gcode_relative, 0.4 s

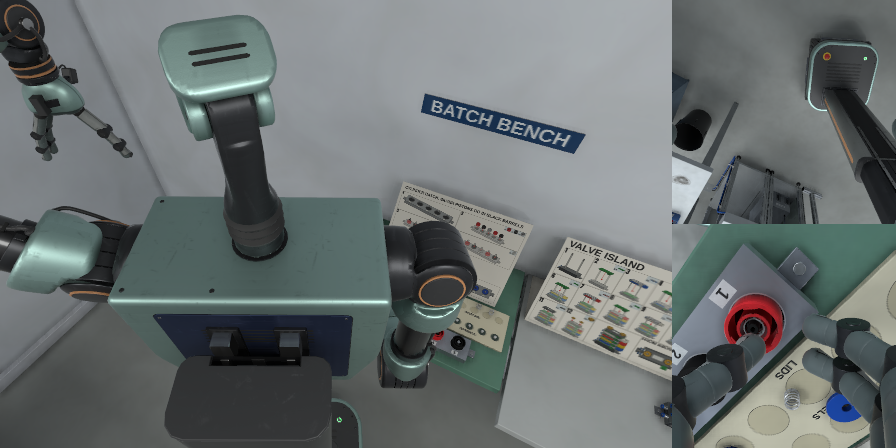R 365 -231 867, 1 1 -100, 95 30 1, 22, tips 0 -20 146, 12 19 146, -12 19 147. L 337 392 1446, 0 0 -100, 0 -100 0, 126, tips 0 75 145, 12 -74 147, -12 -74 147. Base. Camera -235 -92 1882, 66 0 -75, 0 -100 1

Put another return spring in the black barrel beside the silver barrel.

T1 G91 G1 X103.0 Y23.8 Z-0.2 A-0.7 B0.4 C0.0 S21.3
T2 G91 G1 X0.9 Y0.1 Z-0.3
